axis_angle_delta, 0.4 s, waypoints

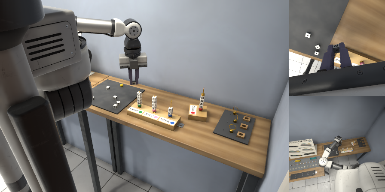R 647 165 904, 0 -1 -100, 72 -70 0, 13. Base. Camera 50 -386 1323, 66 54 -52, 63 -77 -1

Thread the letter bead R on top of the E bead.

position: -1.2 -9.9 3.0; rotation: 0.01 0.03 -1.00 16.9; gripper: 0.0
